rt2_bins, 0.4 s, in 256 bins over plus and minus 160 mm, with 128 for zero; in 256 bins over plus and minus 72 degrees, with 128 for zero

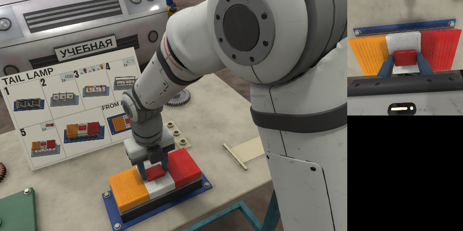R 437 241 94, -1 0 -100, 37 -93 0, 49. Camera -4 190 639, 77 -2 -64, -8 -100 -6

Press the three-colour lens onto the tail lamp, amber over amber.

0 128 128 124 128 128 128 158
